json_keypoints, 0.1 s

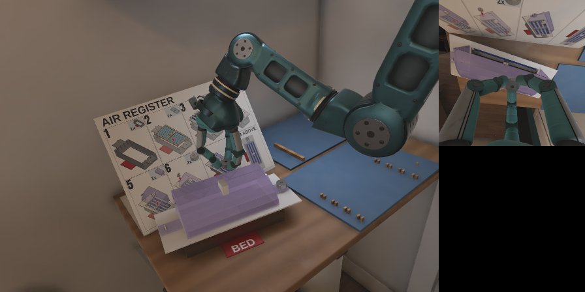R 397 232 155, 0 2 -100, -21 -98 -1, 19, tips 0 -16 152, 15 9 152, -17 10 152. Base. Camera -157 422 525, 83 -27 -49, -37 -92 -12
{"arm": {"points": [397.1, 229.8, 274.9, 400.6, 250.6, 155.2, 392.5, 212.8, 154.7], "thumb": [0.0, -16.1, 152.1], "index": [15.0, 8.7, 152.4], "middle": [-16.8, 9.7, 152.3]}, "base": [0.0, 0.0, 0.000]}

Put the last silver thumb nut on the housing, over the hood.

{"arm": {"points": [390.2, 296.3, 275.9, 390.2, 312.1, 156.3, 387.9, 288.6, 155.6], "thumb": [0.0, -3.4, 145.7], "index": [-1.7, -0.6, 143.2], "middle": [-0.5, 0.1, 143.1]}, "base": [0.2, 0.0, 0.000]}
